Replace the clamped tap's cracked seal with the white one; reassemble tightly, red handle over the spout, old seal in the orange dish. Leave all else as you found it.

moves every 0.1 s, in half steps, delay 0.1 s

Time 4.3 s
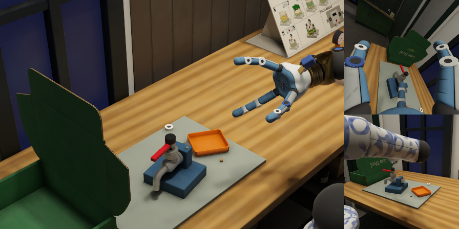C534 R538665513412507453453494588142t500418647i571541647m429541647e641644478

hold
Rt500506500i495497500m505497500
Rt500512500i490494500m510494500
R500500500498500499500t500511500i490494500m510494500
Rt500509499i491495499m509495499
R500500500500500500500t500506500i491495500m509495500
Rt500505500i490495500m510495500
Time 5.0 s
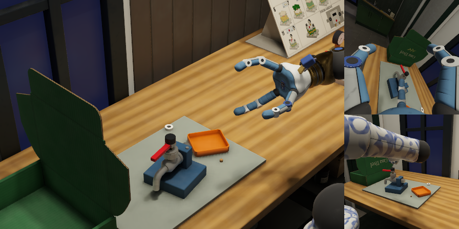C534 R538665513412507453453495588115t500434647i556532647m444532647e641643478

Rt500506500i490494500m510494500
Rt500507500i490494500m510494500
Rt500508500i490494500m510494500 B500494500
Rt500508500i490494500m510494500 B500483500
Rt500508500i490494500m510494500 B500472500
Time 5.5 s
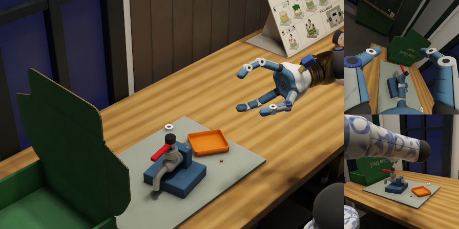C534 R539665515412507453453494588084t500444647i541524647m459524647e643644481

Rt500508500i490494500m510494500 B500466500
Rt500508500i489494500m511494500 B500467500
Rt500511500i489494500m511494500 B500475500
Rt500512500i491495500m509495500 B500487500
Rt500512500i495497500m505497500
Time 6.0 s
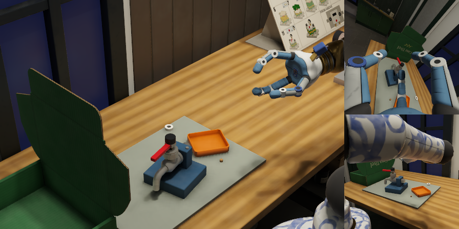C534 R548665528412507453453495588051t500460647i526515647m474515647e651644493

Rt500512500i497498500m503498500
Rt500502499i497498499m503498499
Rt500510497i485492494m515491494
Rt500504500i499500500m501500500
Ri503502501m497502501
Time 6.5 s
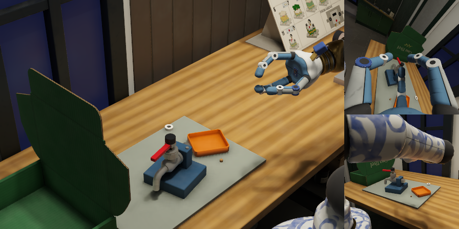C534 R547665528412507453453494588026t500473645i516509644m484509644e650644493

hold
Rt500501500
hold
Rt500501500
R500498500
R500490502503502495500
R502478501509504486500e490470476
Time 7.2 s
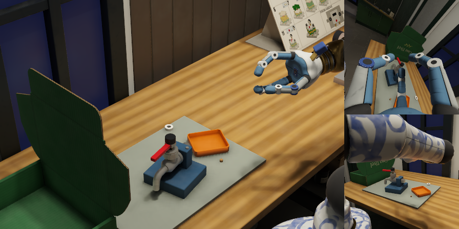C534 R547665528412508454453494588035t500474646i522513646m478513646e650642492

R500464500513506476500e483454463
R498454500517510469500e471440453
R491446498520512462500e458430442
R482442494521516456500e442422436
R467444489521518448500e423418434
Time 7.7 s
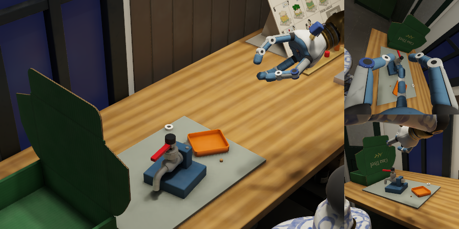C534 R547654528415539465459493591035t500474646i522513646m478513646e640625478

R450452487520522444500e405420436
R433464487517524443500
R419482486517526443500
R405504489514526443500e363448468
R398526493510526446500e353462485
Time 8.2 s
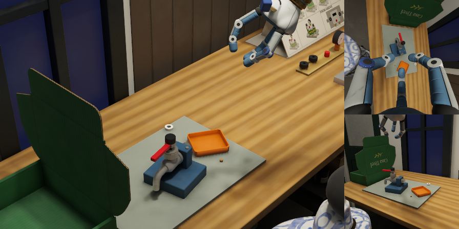C534 R530646525444583493477493597035t500474646i522513646m478513646e608606464

R397548497507524449500e357478503
R402566500504522456500e367492519
R411576504500520463500
R423580504497518470500
R434578501497516476500e417518540
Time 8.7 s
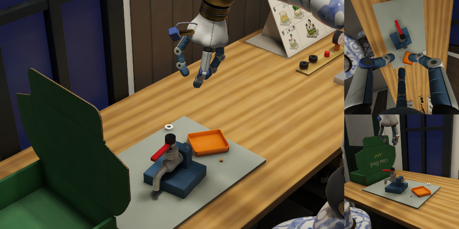C534 R505663525484599503496496600035t500474646i522513646m478513646e572605469

R449570500497514480500e436520542
R464558502497510486500e453518538
R473542500496508493500e467514526
R485524499497504497500e481508515
R496510501500502498500e493504506
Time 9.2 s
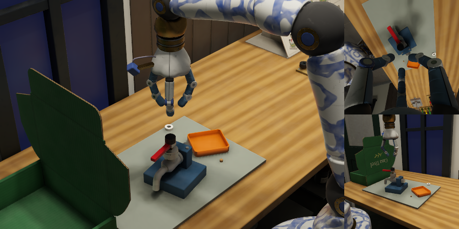C534 R494679525500600500506500600035t500474646i522513646m478513646e560609478

hold
hold
hold
hold
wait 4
R500502500500516500500
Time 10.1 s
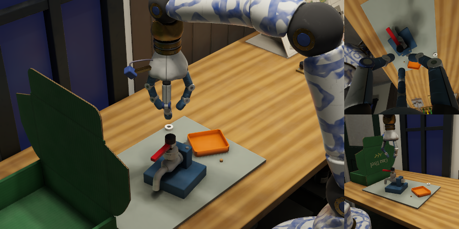C534 R494680525500600500507500600035t500474646i522513646m478513646e560609478

R500506498500538500500
R500512498500566500500
R502516500500588500500
R501516498500600500500
R501516498502604500500
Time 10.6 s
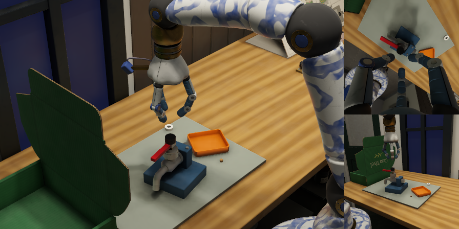C534 R494683524500600499567500574035t500474646i522513646m478513646e559609477

R500518498502604500500
R500518498502604500500
R501516498502604500500
R501516498500598500500
R500512500500578500500
